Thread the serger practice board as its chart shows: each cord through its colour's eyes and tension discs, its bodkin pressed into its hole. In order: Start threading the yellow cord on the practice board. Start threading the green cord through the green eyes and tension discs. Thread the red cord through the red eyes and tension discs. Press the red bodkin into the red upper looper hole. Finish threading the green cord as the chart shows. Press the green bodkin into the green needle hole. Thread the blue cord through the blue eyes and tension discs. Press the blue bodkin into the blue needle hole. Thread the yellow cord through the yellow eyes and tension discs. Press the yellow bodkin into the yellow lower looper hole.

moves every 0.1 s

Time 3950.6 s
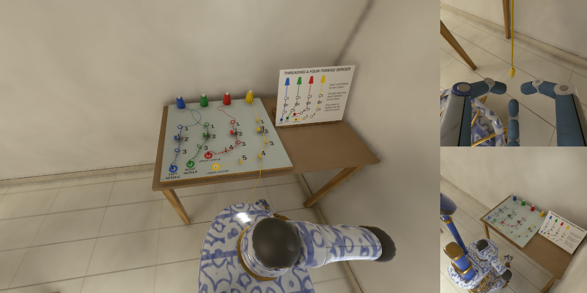C551 R552751327447560560585540534027t500479633i518511633m482511633e614641265 E494551

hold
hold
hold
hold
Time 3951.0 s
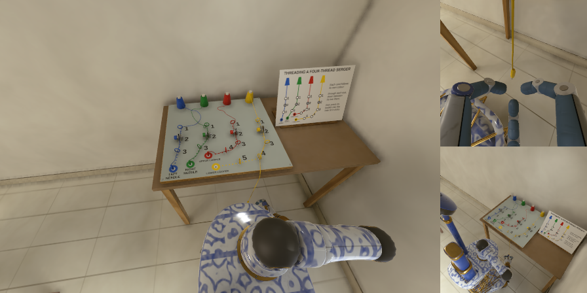C551 R552751327447560560585540534027t500479633i518511633m482511633e614641265 E494551

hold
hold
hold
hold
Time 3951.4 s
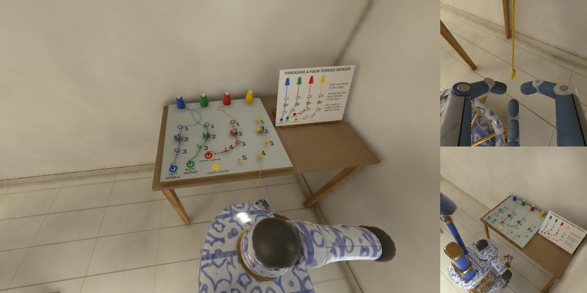C551 R552751327447560560585540534027t500479633i518511633m482511633e614641265 E494551

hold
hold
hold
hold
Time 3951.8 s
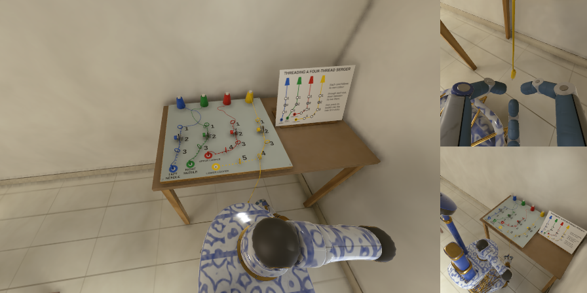C551 R552751327447560560585540534027t500479633i518511633m482511633e614641265 E494551

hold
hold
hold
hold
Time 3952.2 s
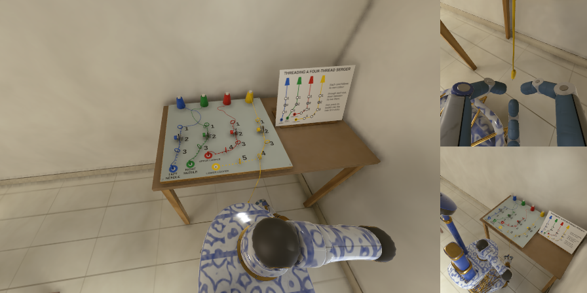C551 R552751327447560560585540534027t500479633i518511633m482511633e614641265 E494551

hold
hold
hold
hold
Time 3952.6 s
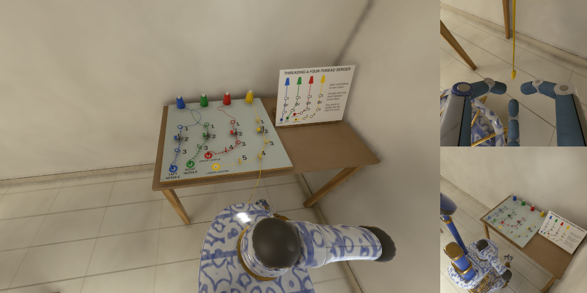C551 R552751327447560560585540534027t500479633i518511633m482511633e614641265 E494551

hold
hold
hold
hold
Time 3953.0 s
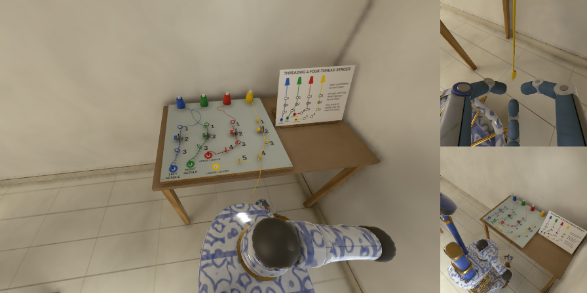C551 R552751327447560560585540534027t500479633i518511633m482511633e614641265 E494551

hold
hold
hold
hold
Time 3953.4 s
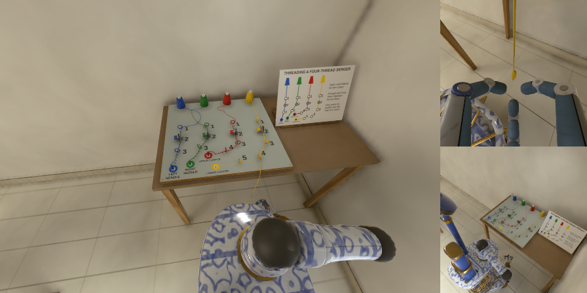C551 R552751327447560560585540534027t500479633i518511633m482511633e614641265 E494551

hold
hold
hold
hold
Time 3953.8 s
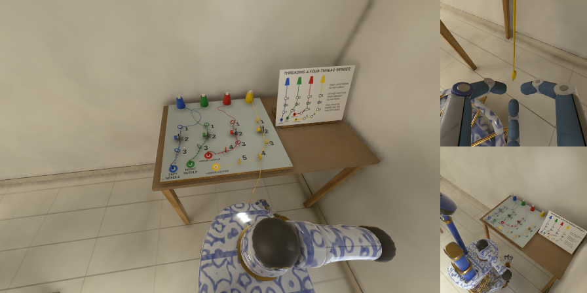C551 R552751327447560560585540534027t500479633i518511633m482511633e614641265 E494551

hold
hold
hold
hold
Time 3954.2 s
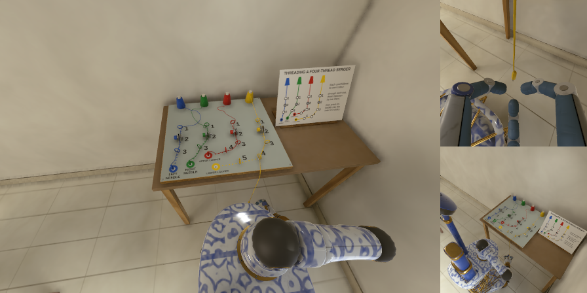C551 R552751327447560560585540534027t500479633i518511633m482511633e614641265 E494551

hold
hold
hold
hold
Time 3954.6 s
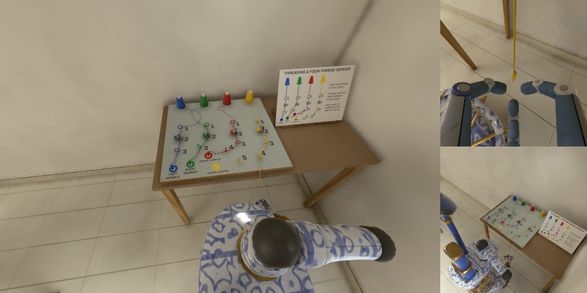C551 R552751327447560560585540534027t500479633i518511633m482511633e614641265 E494551

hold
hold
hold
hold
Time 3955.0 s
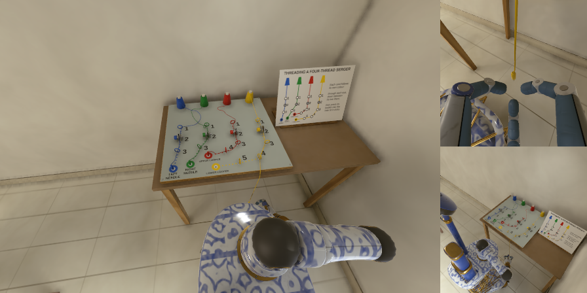C551 R552751327447560560585540534027t500479633i518511633m482511633e614641265 E494551

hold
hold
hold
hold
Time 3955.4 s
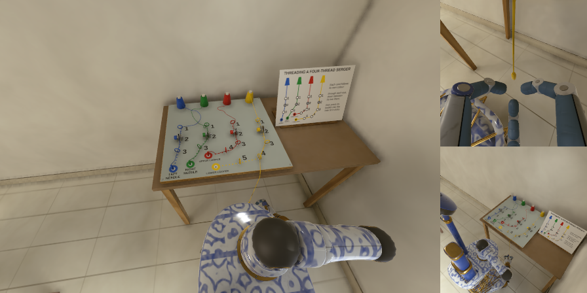C551 R552751327447560560585540534027t500479633i518511633m482511633e614641265 E494551

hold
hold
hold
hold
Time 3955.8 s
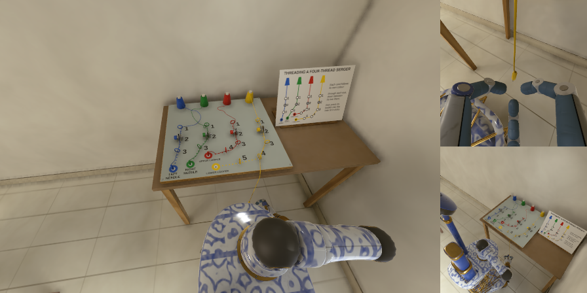C551 R552751327447560560585540534027t500479633i518511633m482511633e614641265 E494551

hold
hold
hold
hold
